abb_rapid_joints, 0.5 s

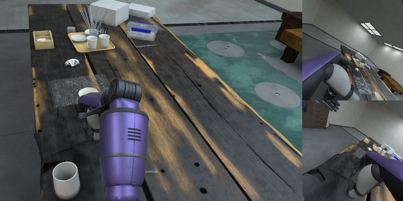R joints 84 30 -43 72 83 -84 -22, 939 -239 71, -6 11 -99, 55 83 5, 11, tips 29 55 196, 30 109 198, 11 76 130, -17 70 116, -37 69 104. L joints 71 43 -38 146 20 -100 133, 744 222 304, 72 -62 -31, -66 -75 -5, 168, tips 26 18 216, 37 -182 218, 7 -183 219, -22 -184 213, -49 -181 180. Torso joints 236. Camera 323 -693 803, 77 26 -59, 39 -91 11
T_ROB_R: MoveAbsJ [83.7,29.6,-43.1,72.2,82.8,-84.2,-21.7], vmax, fine, tool0;
T_ROB_R: g_MoveTo 11.0;
T_ROB_R: Set_thumb [29.3,55.3,196.0];
T_ROB_R: Set_index [29.8,109.4,198.5];
T_ROB_R: Set_middle [11.2,75.7,129.6];
T_ROB_R: Set_ring [-17.0,69.8,116.0];
T_ROB_R: Set_little [-37.1,68.6,104.2];
T_ROB_L: MoveAbsJ [71.1,42.6,-38.4,145.6,19.7,-100.2,133.0], vmax, fine, tool0;
T_ROB_L: g_MoveTo 168.0;
T_ROB_L: Set_thumb [26.2,18.5,216.2];
T_ROB_L: Set_index [36.9,-182.3,218.3];
T_ROB_L: Set_middle [7.0,-182.9,219.3];
T_ROB_L: Set_ring [-21.9,-184.0,212.7];
T_ROB_L: Set_little [-49.1,-180.7,180.0];
Set_torso [236.1];

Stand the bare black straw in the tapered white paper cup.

T_ROB_R: MoveAbsJ [84.1,27.8,-44.5,70.2,81.8,-84.5,-25.4], vmax, fine, tool0;
T_ROB_R: g_MoveTo 10.6;
T_ROB_R: Set_thumb [29.3,55.1,195.8];
T_ROB_R: Set_index [29.8,108.6,198.3];
T_ROB_R: Set_middle [10.8,75.9,129.6];
T_ROB_R: Set_ring [-17.1,69.8,116.0];
T_ROB_R: Set_little [-36.7,68.6,104.0];
T_ROB_L: MoveAbsJ [70.9,42.7,-38.2,145.5,19.8,-99.9,133.0], vmax, fine, tool0;
